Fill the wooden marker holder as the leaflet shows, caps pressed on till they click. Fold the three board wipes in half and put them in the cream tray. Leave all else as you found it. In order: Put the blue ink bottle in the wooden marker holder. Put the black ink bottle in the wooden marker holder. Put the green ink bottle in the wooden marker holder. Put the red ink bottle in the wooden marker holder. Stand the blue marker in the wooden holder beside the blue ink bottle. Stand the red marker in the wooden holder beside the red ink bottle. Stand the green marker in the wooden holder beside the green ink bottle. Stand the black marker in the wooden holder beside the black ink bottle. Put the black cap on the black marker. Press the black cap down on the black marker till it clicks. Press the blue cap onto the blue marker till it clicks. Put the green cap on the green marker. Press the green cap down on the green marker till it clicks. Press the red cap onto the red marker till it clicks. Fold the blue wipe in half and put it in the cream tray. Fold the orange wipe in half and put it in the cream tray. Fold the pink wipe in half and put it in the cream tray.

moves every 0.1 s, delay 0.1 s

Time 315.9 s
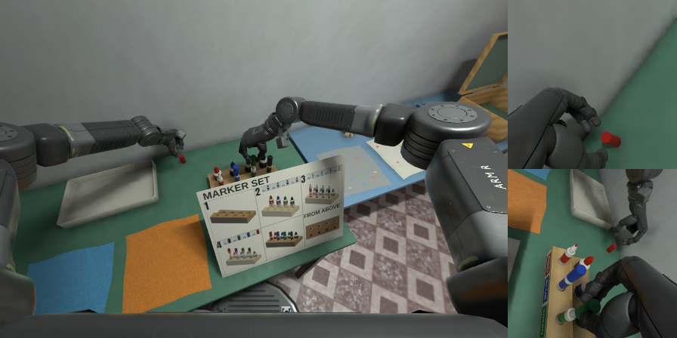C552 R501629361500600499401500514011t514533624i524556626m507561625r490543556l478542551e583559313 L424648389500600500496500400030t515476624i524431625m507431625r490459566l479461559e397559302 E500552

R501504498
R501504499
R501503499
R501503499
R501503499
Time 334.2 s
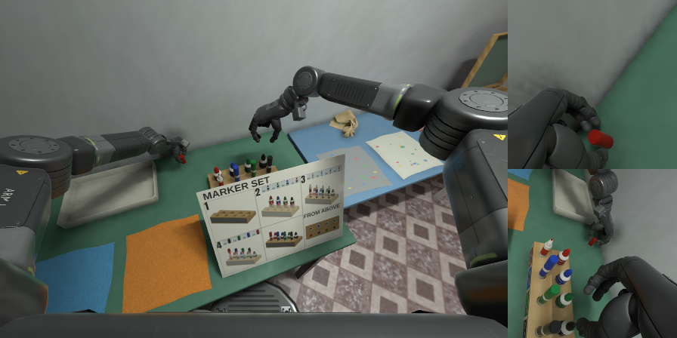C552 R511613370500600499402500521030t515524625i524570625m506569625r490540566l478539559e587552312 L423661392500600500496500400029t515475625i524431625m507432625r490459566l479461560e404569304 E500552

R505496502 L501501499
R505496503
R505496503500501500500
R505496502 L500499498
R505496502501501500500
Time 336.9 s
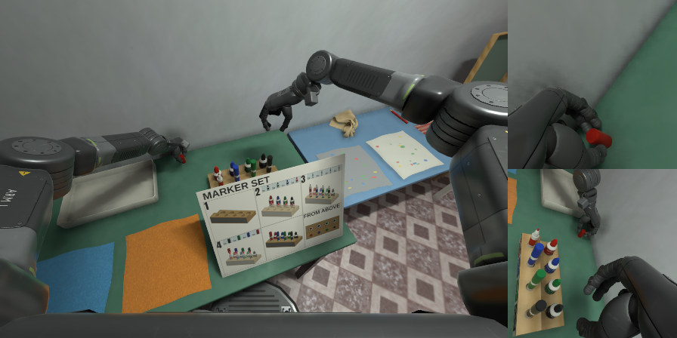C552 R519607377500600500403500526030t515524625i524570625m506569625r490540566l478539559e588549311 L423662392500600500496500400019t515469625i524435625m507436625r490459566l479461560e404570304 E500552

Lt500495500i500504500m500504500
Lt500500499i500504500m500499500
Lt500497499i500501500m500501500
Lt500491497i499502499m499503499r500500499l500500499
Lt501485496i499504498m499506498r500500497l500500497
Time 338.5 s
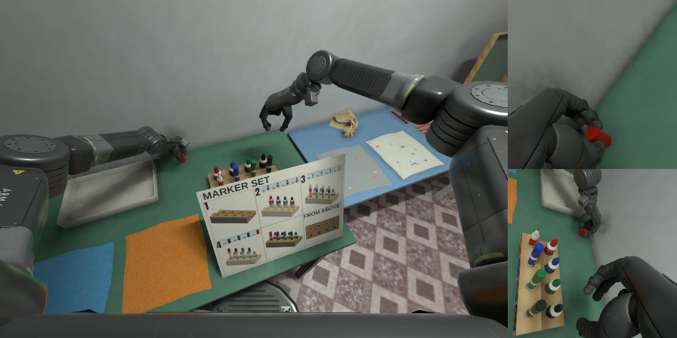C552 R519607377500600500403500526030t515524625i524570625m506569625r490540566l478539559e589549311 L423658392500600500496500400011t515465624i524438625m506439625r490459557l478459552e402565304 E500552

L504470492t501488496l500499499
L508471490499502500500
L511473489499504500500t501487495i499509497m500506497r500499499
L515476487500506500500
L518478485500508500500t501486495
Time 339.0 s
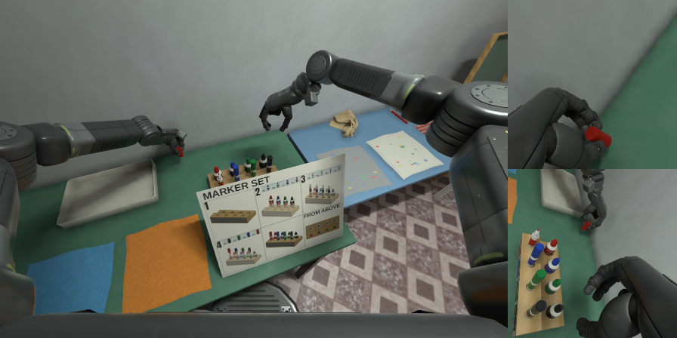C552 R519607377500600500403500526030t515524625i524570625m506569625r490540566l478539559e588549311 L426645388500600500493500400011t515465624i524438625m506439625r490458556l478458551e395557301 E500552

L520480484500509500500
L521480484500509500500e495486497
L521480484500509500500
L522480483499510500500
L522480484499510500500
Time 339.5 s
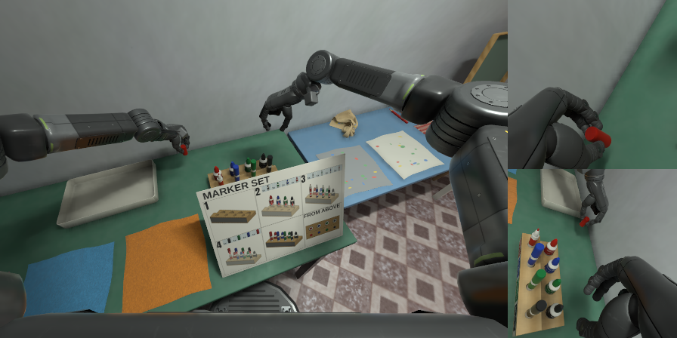C552 R519607377500600500403500526030t515524625i524570625m506569625r490540566l478539559e588549311 L434636382500600500480500402011t515465624i524438625m506439625r490457556l478458551e392551298 E500552

L521481484500510500500
L521481484500509500500
L521481484500509500500
L521480484499509500500
L521481484499510500500e500489499
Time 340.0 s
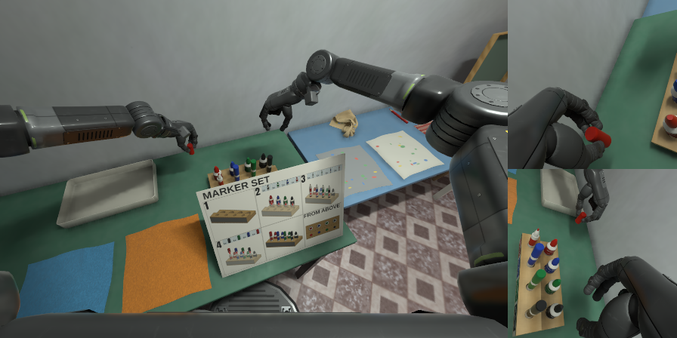C552 R519606377500600500403500526030t515524625i524570625m506569625r490540566l478539559e588549311 L445626374500600500463500407011t515465624i524438625m506439625r490457556l478458551e390545296 E500552

L521482484500510500500e501489500
L522484483500509500500e502488500
L522489481500508500500e501494500
L523492480500508500500e501496500
L523495479500509500500
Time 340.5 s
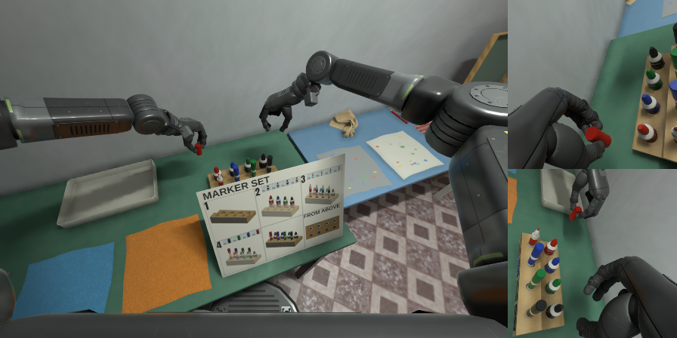C552 R519607377500600500403500526030t515524625i524570625m506569625r490540566l478539559e588549311 L456620366499600500449500414011t515465624i524438625m506439625r490457556l478458551e390541295 E500552

L524499478499509500500
L524499478499508500500
L523500478500507500500
R501499499 L521504479500507499500
L518507482500506499500
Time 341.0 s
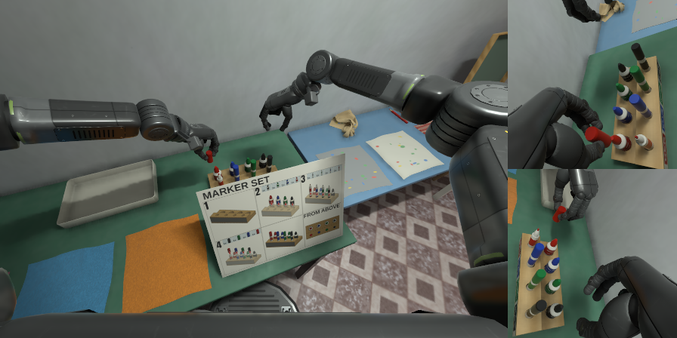C552 R519607377500600500403500526030t515524625i524570625m506569625r490540566l478539559e588549311 L467619355499600500438499422011t515465624i524438625m506439625r490457556l478458551e391541297 E500552

L514511487500505500500
L509513492500503500500
L504512496
L501508498e503503503
hold
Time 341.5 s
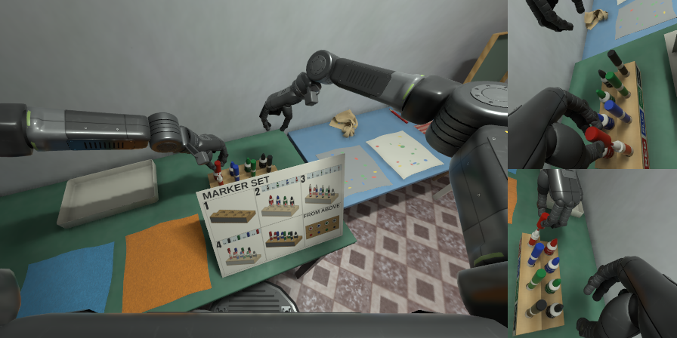C552 R519607377500600500403500526030t515524625i524570625m506569625r490540566l478539559e588549311 L471625351500600500433500426011t515465624i524438625m506439625r490457556l478458551e392544298 E500552

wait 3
L501499499
Li498510497m500507497
L500499499
L499500499501500499500
L499500498
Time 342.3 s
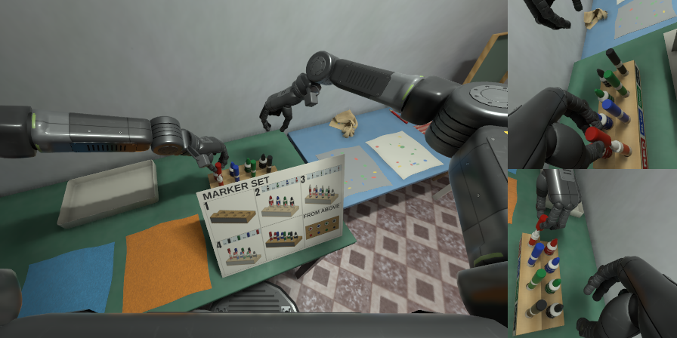C552 R519607377500600500403500526030t515524625i524570625m506569625r490540566l478539559e588550311 L471626351500600500433500426011t515465624i524439625m506440625r490457556l478458551e392545298 E500552

L499500497502500498500
L499500497502500497500
L499500498502500497500
L500500498502500497500
hold
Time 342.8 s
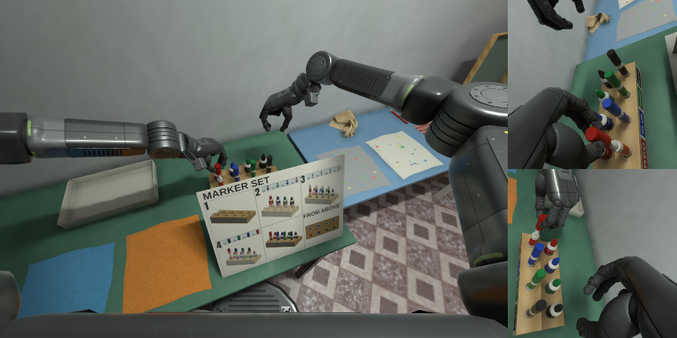C552 R519607377500600500403500526030t515524625i524570625m506569625r490540566l478539559e588550311 L471627351504600503433505426011t515465624i524439625m506440625r490457556l478458551e390547296 E500552

L500500498501500499500
L500500499
L500502499
L500504499
L500504499
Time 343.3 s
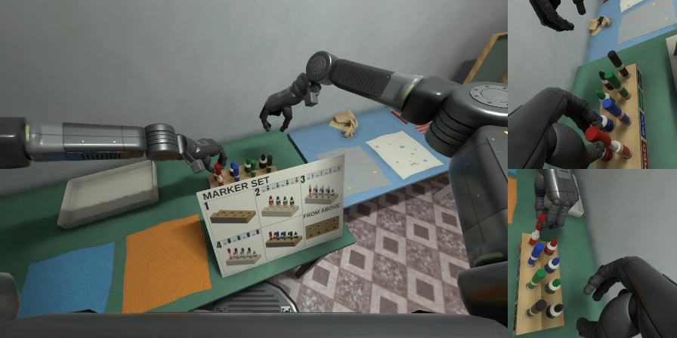C552 R519607378500600500403500526030t515524625i524570625m506569625r490540566l478539559e588550311 L471628351505600504433506426011t515465624i524439625m506440625r490457556l478458551e389548296 E500552

L500504499
L501503499
L501504498
L501504499
L500504499
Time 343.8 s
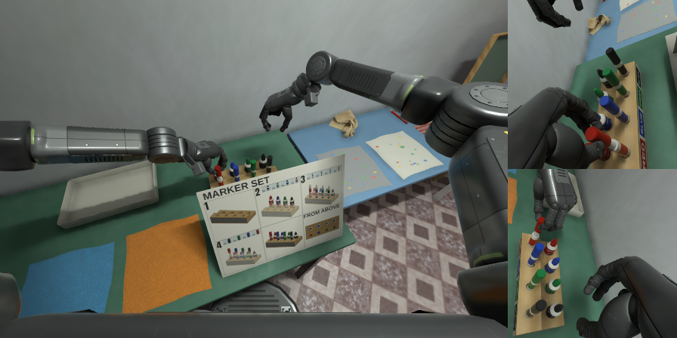C552 R519607377500600500403500526030t515524625i524570625m506569625r490540566l478539559e588550311 L471630351505600504433506426011t515465624i524439625m506440625r490457556l478458551e390550296 E500552

L500504499
L500504499
L500504499
L500504499
L500504499
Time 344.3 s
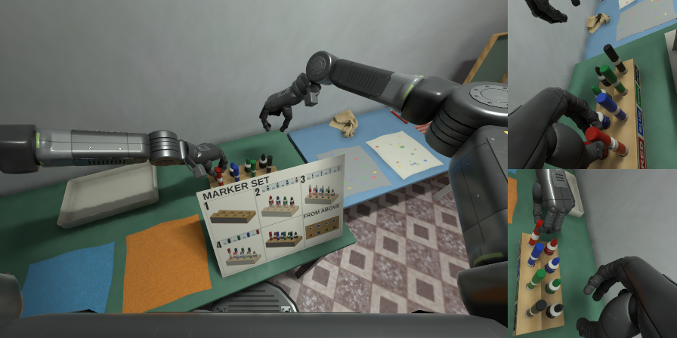C552 R519607377500600500403500526030t515524625i524570625m506569625r490540566l478539559e588550311 L471633351505600504433506426011t515465624i524439625m506440625r490457556l478458551e390552296 E500552

L501504499
L501503499
L500503499
L500503499t503486496i498511496
L500503498
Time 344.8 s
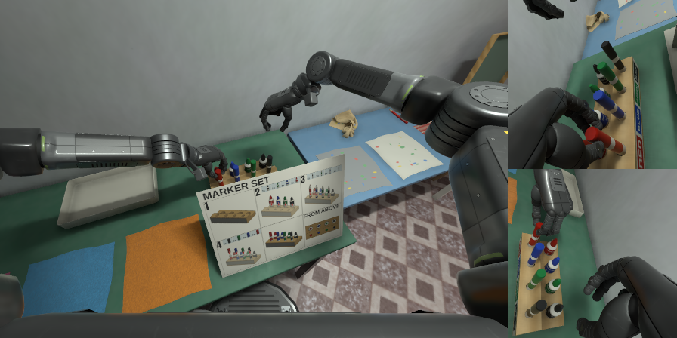C552 R519607378500600500403500526030t515524625i524570625m506569625r490540566l478539559e588550311 L471635351505600504433506426011t515465624i524439625m506440625r490457556l478458551e390553297 E500552

L500504498
L499505498500500500500
L499506498
L499507498
L499508498
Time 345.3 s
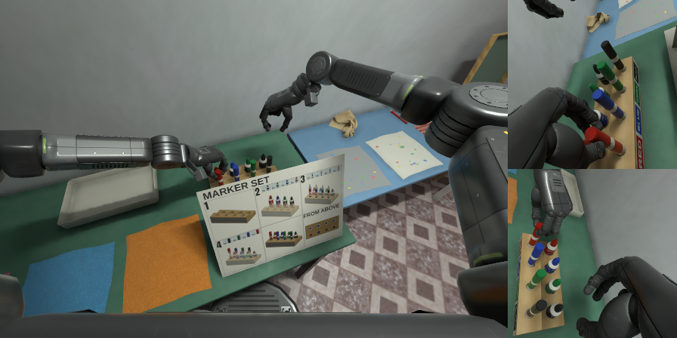C552 R519607378500600500403500526030t515524625i524570625m506569625r490540566l478539559e588550312 L471635351506600504433507426011t515466624i524440625m506440624r490457556l478458551e390554297 E500552

L498509498
L498510498
L498510497
L498510497
L498510497t502485495i498509497m501505499
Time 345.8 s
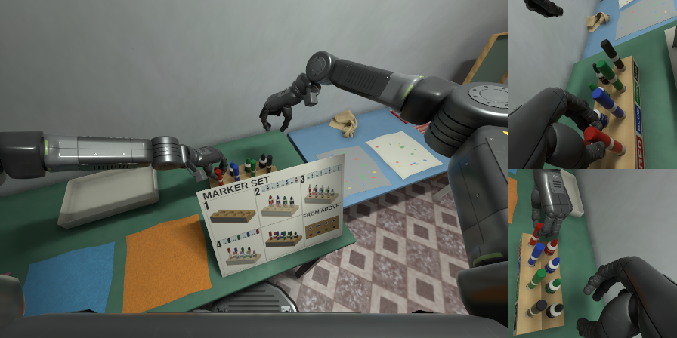C552 R519607378500600500403500526030t515524625i524570625m506569625r490540566l478539559e588550312 L471636351506600505433508426010t515466624i524440624m506441624r490457556l478458551e390555297 E500552

hold
L498509497
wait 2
L498508497
L498507497
L498506497
L499504497
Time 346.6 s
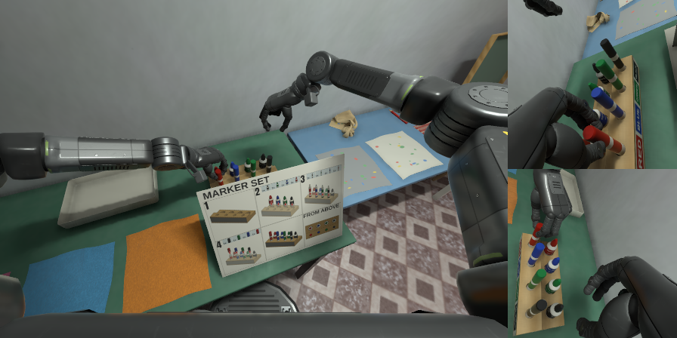C552 R519607378500600500403500526030t515524625i524570625m506569625r490540566l478539559e588550312 L470637351506600505433508426011t516465624i524440625m507440624r490457556l478458551e390555297 E500552

L499502497
L499500497t500485495m500505498
L500498498
L500496498
L501494498
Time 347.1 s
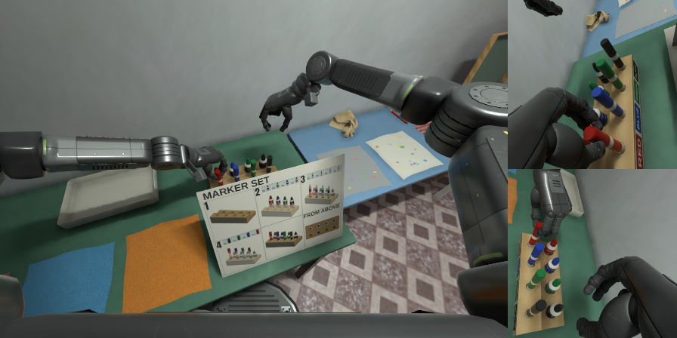C552 R519607378500600500403500526030t515524625i524570625m506569625r490540566l478539559e588550311 L470636351506600504433507426011t515465624i524440625m507440625r490457556l478458551e390554296 E500552

L501493499
hold
L501497499
hold
hold
hold
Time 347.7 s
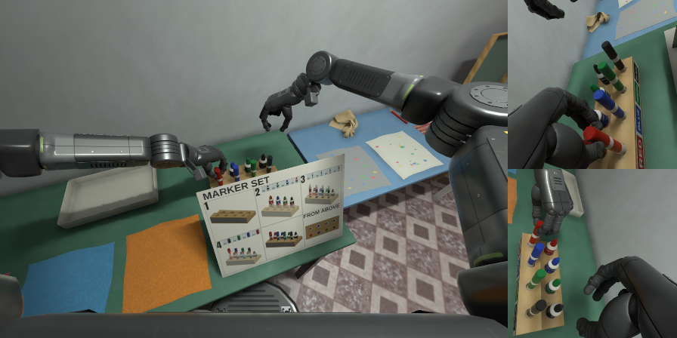C552 R519607378500600500403500526030t515524625i524570625m506569625r490540566l478539559e588550311 L470634351506600504433507426011t515465624i524440625m507439625r490457556l478458551e390553296 E500552

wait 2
L500500499
L500501499
L500502499t503485495m500506497e502499502
L501502499e503498503
L501501499
hold
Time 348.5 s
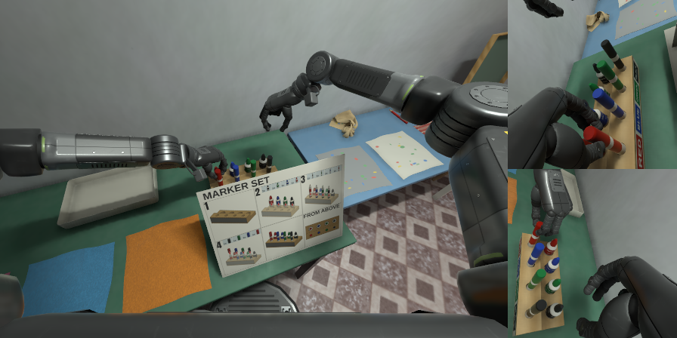C552 R519607377500600500403500526030t515524625i524570625m506569625r490540566l478539559e588550311 L470635351506600504433507426011t516465624i524439625m507440624r490457556l478458551e390553297 E500552

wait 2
L500500499
hold
Lt501490497i498506498m500504498
Lt500498500i500501500m500501500
Lt500501500i500499500m500499500
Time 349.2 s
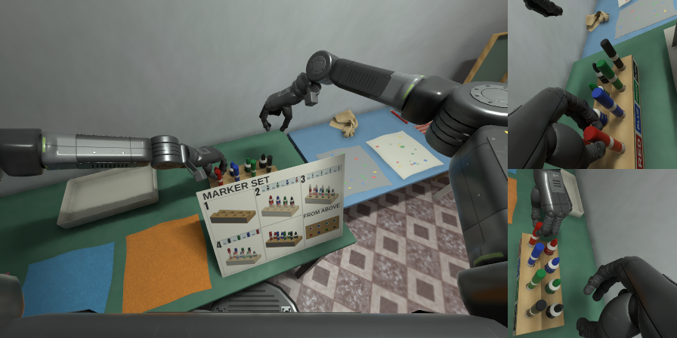C552 R519607377500600500403500526030t515524625i524570625m506569625r490540566l478539559e588550311 L470636351506600504433507426011t515466624i524439625m507440624r490457556l478458551e390553297 E500552

Lt500501500i500499500m500498500
Lt500502500i500498500m500498500
Lt500502500i500498500m500497500
Lt500508500i500493500m500493500r500501502l500501501
Li500493500m500493500r500503503l501503503
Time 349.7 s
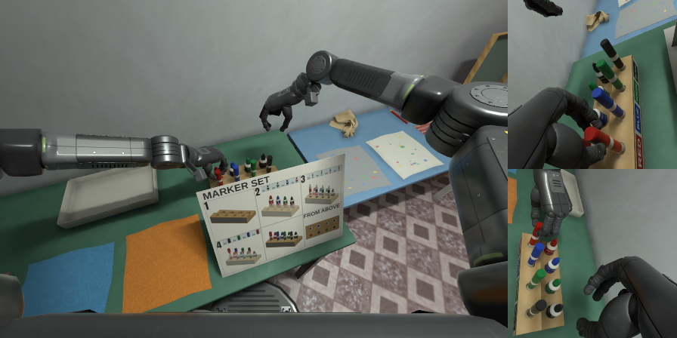C552 R519607377500600500403500526030t515524625i524570625m506569625r490540566l478539559e588550311 L470636351506600504433507426018t515469625i524436625m507436625r490457556l478458551e390553297 E500552

Li500495500m500496500r500502506l500501504
Lr500501504l500501503
Lr500500503l500499504
Lm500500501r500500502l501501504
Lr500500502l501501504
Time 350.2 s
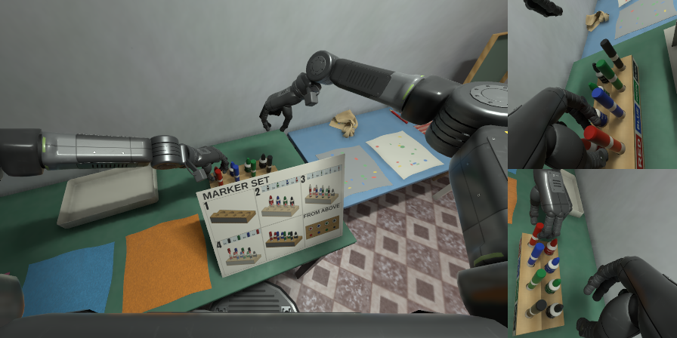C552 R519607377500600500403500526030t515524625i524570625m506569625r490540566l478539559e588550311 L470636351506600504433507426030t515476625i524430625m507431625r490460562l478460556e390553297 E500552

Lr500500502
Lr500500502
Lr500500502
Lr500500502
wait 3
L500496499
L500493499
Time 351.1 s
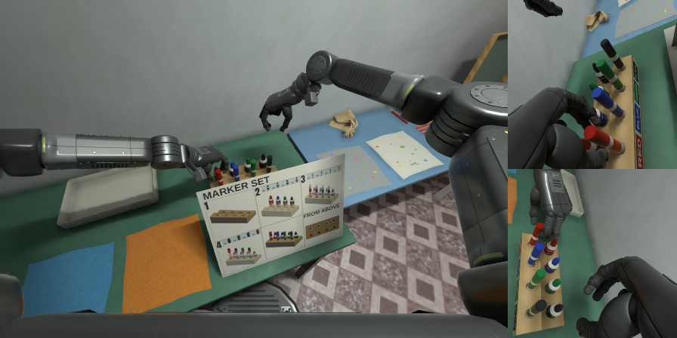C552 R519607377500600500403500526030t515524625i524570625m506569625r490540566l478539559e588550311 L470636351506600504433507426030t515476625i524430625m507431626r490460566l479461559e390553297 E500552

L500486499
L500479499
L500473499
L498472499500498500500
L494474499499495501500
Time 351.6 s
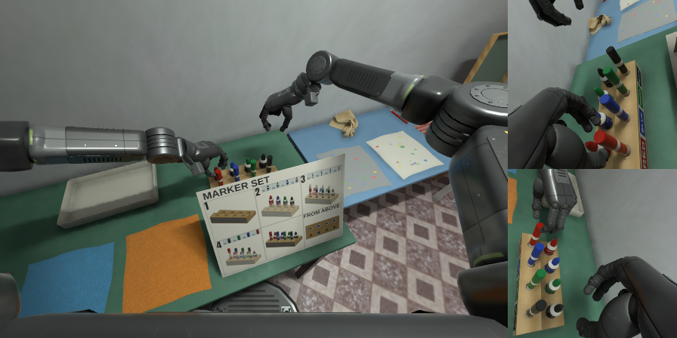C552 R519607377500600500403500526030t515524625i524570625m506569625r490540566l478539559e588550311 L470627351506600504433507426030t515476625i524430625m507431626r490460566l479461559e388547295 E500552

L488476500498492501500
L482480501498489502500
L478483502498486503500
L478485502498486503500e493490491
L481487502498487502500
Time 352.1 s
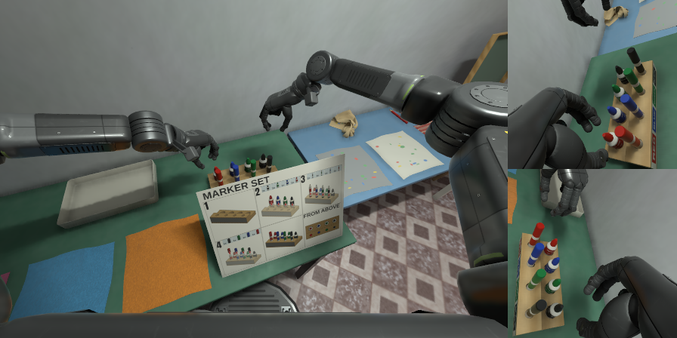C552 R520607378500600500403500526030t515524625i524570625m506569625r490540566l478539559e588550311 L462617351502600502447503415030t515476625i524430625m507431626r490460566l479461559e384542290 E500552

L486491501498491502500
L491494500499494501500
hold
L499498499
hold
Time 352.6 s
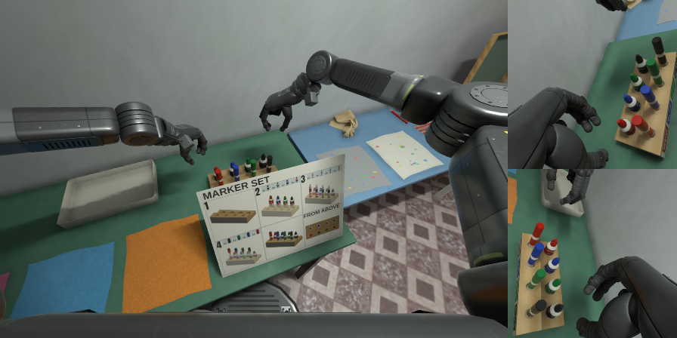C552 R520607378500600500403500526030t515524625i524570625m506569625r490540566l478539559e588550311 L457614352501600500457500410030t515476625i524430625m507431626r490460566l479461559e383541288 E500552

hold
B500502501
B498507503
B497515507
L498499498500500500500 B495523511
B493531515
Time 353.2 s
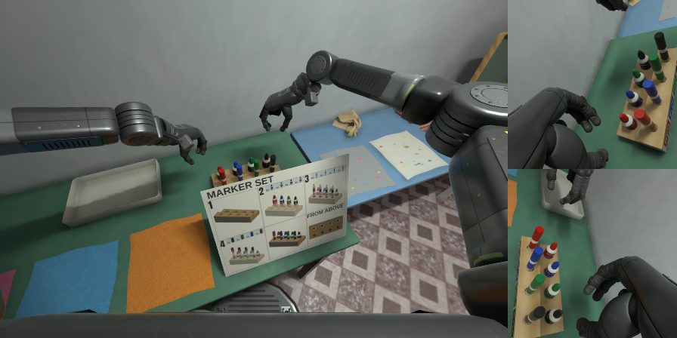C552 R519607377500600500403500526030t515524625i524570625m506569625r490540566l478539559e587550311 L456614352500600500457500410030t515476625i524430625m507431626r490460566l479461559e381541288 E500552

B491538518
B489544521
B488549524
B487554526
B486559528
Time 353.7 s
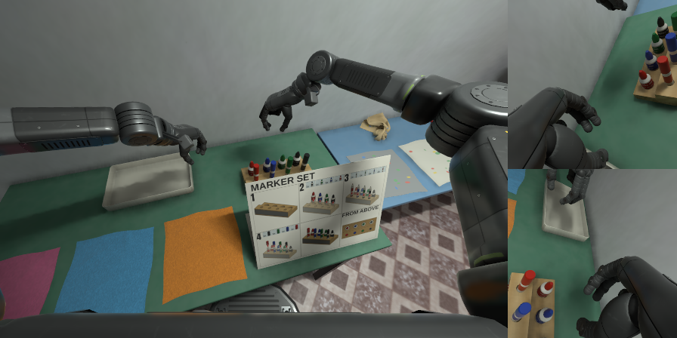C552 R519607377500600500403500526030t515524625i524570625m506569625r490540566l478539559e588550311 L456614352500600500457500410030t515476625i524430625m507431626r490460566l479461559e382541288 E500552

B485561529
B484563531
B484563531
B484564531
B485563530
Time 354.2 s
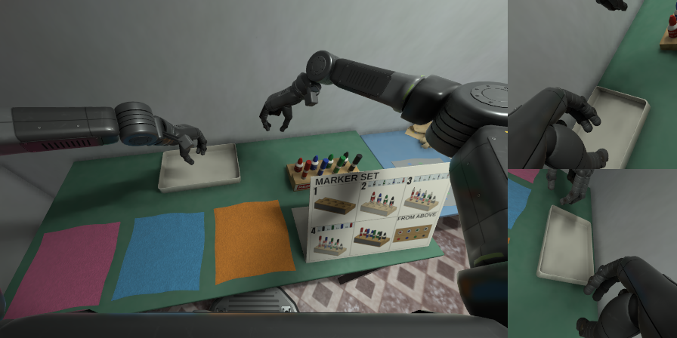C552 R520607377500600500403500526030t515524625i524570625m506569625r490540566l478539559e589550311 L457614352500600500457500410030t515476625i524430625m507431626r490460566l479461559e383541288 E500552

B485560529
B486558528
B487553526
B489549523
B490543520
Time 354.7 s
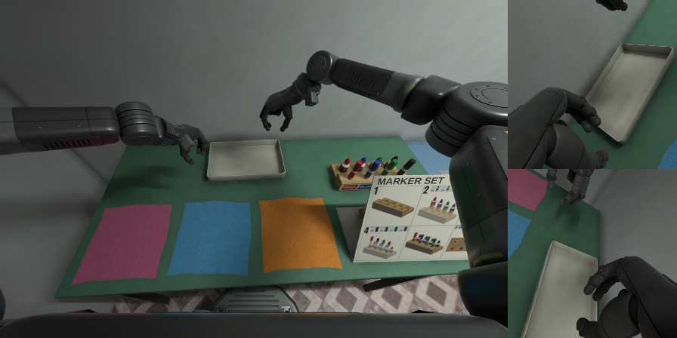C552 R520607377500600500403500526030t515524625i524570625m506569625r490540566l478539559e589550311 L457614352501600500457500410030t515476625i524430625m507431626r490460566l479461559e384541289 E500552

B491536517
B493529514
B495521510
B497513507
hold
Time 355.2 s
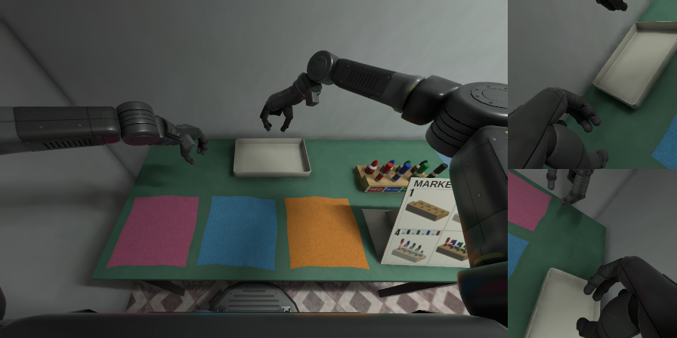C552 R521607378500600500403500526030t515524625i524570625m506569625r490540566l478539559e590550312 L457614352501600500457500410030t515476625i524430625m507431626r490460566l479461559e385541289 E500552

hold
hold
hold
R498498498500500500500
hold
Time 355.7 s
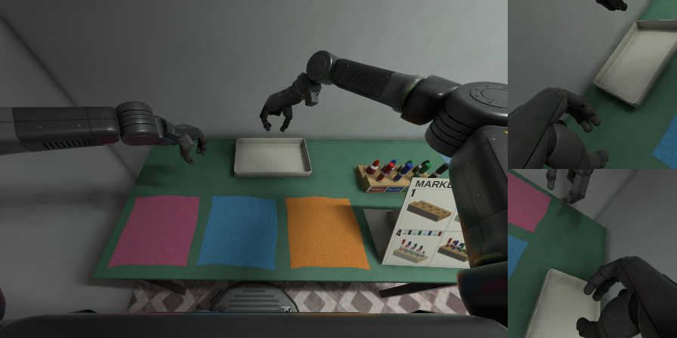C552 R519607378500600500403500526030t515524625i524570625m506569625r490540566l478539559e588550311 L456614352500600500457500410030t515476625i524430625m507431626r490460566l479461559e383541288 E500552

hold
hold
hold
R501500496500501500500t500497500i500503500m500503500 L502500498t500503500i500498501m500497500
R501502493500503500500t500491500i500508500m500509500 L501502495500499500500t500508500i500492501m500491500
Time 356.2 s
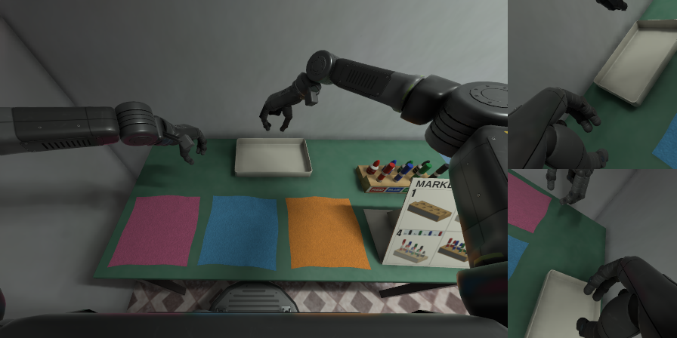C552 R519607377500600500404500526031t515524625i524570625m506570625r490540566l478539559e588550311 L457614352500600500457500410031t515476625i524430625m507430626r490460566l479461559e383541288 E500552

R501506488500507500500t500487500i500512500m500513500 L502506492500498500500t500513500i500488500m500487500
R501509484500510501500m500510500 L502508489500497499500t500510500
R500512479500512501500 L504511487500497499500
R501514476500514501500 L504513485500496499500
R501514475500515501500 L504513485500496499500
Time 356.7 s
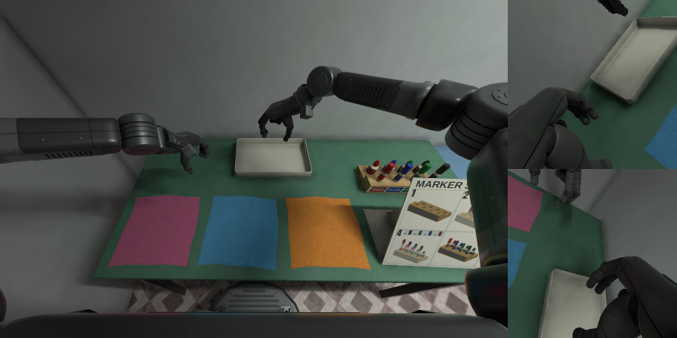C552 R519612370499600500409500542056t515511625i524582625m506582625r490540566l478539559e596547308 L458619347501600500462500408055t515488625i524418625m507418626r490460566l479461559e382544288 E500552

R501515475499515501500e510483493 L504514484500496499500
R500515475499515501500e505480495 L504514484500496500500
R500515474499515501500e503482496 L503514484500496500500
R500515474499515501500e505493496 L503514484500497499500
R500515474499515501500e507503496 L504514484500496499500
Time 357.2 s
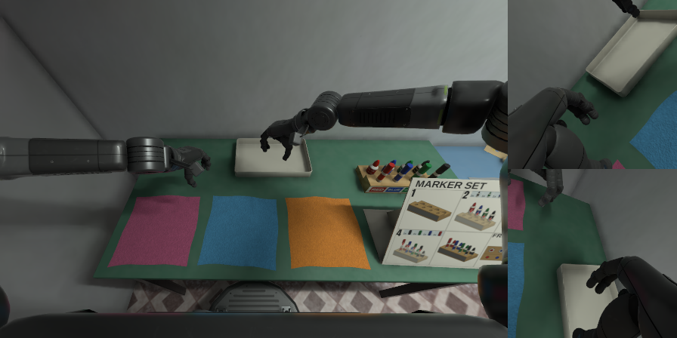C552 R519620358498600499423499564056t515511625i524582625m506582625r490540566l478539559e600540305 L459627340503600500468501405055t515488625i524418625m507418626r490460566l479461559e382550288 E500552

R500516474499515501500e509512496 L504514484499496499500
R501515474500515501500 L504514485500496499500
R500514475500515501500 L504514485500496499500
R500515475500515500500 L504514484500496499500
R500515475499515500500 L504513484500496499500
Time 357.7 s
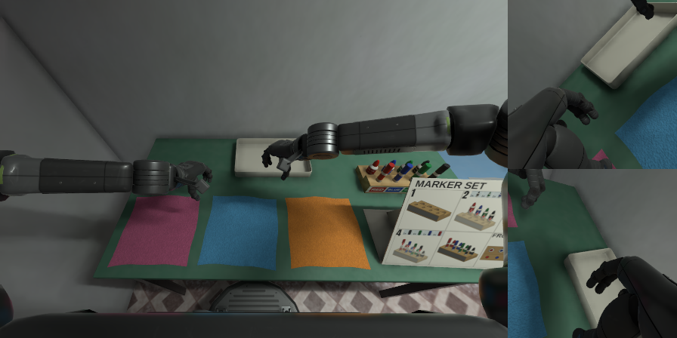C552 R519628346496600499441499581056t515511625i524582625m506582625r490540566l478539559e604549303 L461634333505600500475501403055t515488625i524418625m507418626r490460566l479461559e382556288 E500552

R500515475499515501500 L504514484500497499500
R500515475500515501500 L503514485500496500500
R500515475500515501500e498521500 L504514484499496500500e503510503
R500515475500515501500 L504514484499496499500e504510503
R500515475499515501500 L504514485500496499500
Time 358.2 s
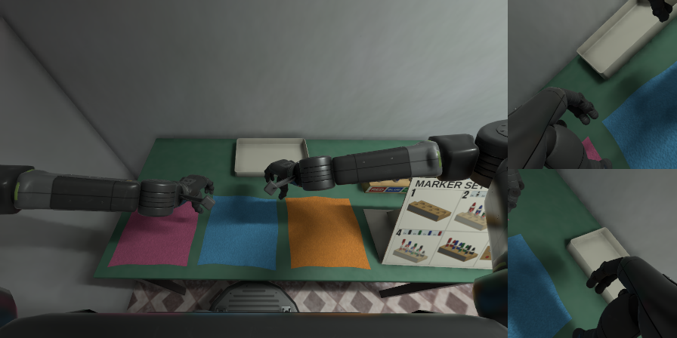C552 R519635334495600500463498593056t515511625i524582625m506582625r490540566l478539559e605560302 L463641326506600499481501402055t515488625i524418625m507418626r490460566l479461559e383562289 E500552

R500516474499515500500 L503515485500496499500
R500516474499515500500 L503515486500497500500
R500516475500514500500 L504516488500498500500
R500516476500514501500 L504517490500498500500
R500518478500512501500e488523500 L504518492
